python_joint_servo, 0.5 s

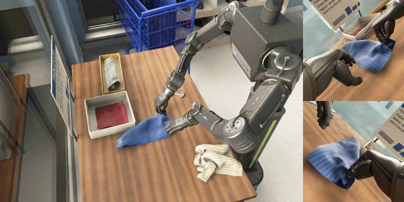R joints 28 34 -65 99 11 -47 53, 478 -61 845, 6 13 -99, 94 33 11, 0, tips 12 30 106, 16 41 105, 2 40 106, -11 39 102, -23 40 91. L joints 73 40 -121 114 10 -52 106, 441 92 883, 0 -14 -99, -98 18 -3, 42, tips 13 -12 104, 18 -67 105, 3 -67 105, -11 -67 102, -24 -68 92. Torso joints 841. Base. Camera 666 801 1906, -11 -67 -74, -98 19 -3
right.servo_j([0.491, 0.588, -1.143, 1.729, 0.184, -0.823, 0.926])
right.gripper.move(0.000)
right.move_thumb(0.012, 0.030, 0.106)
right.move_index(0.016, 0.041, 0.105)
right.move_middle(0.002, 0.040, 0.106)
right.move_ring(-0.011, 0.039, 0.102)
right.move_little(-0.023, 0.040, 0.091)
left.servo_j([1.278, 0.698, -2.112, 1.989, 0.171, -0.913, 1.857])
left.gripper.move(0.042)
left.move_thumb(0.013, -0.012, 0.104)
left.move_index(0.018, -0.067, 0.105)
left.move_middle(0.003, -0.067, 0.105)
left.move_ring(-0.011, -0.067, 0.102)
left.move_little(-0.024, -0.068, 0.092)
torso.move(0.841)
base.move(0.000, 0.000, 0.000)

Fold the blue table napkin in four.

right.servo_j([0.480, 0.606, -1.125, 1.786, 0.154, -0.845, 0.941])
right.move_thumb(0.015, 0.057, 0.095)
right.move_index(0.016, 0.028, 0.099)
right.move_middle(0.004, 0.032, 0.102)
right.move_little(-0.023, 0.039, 0.091)
left.gripper.move(0.043)
left.move_ring(-0.010, -0.067, 0.102)
left.move_little(-0.023, -0.069, 0.092)
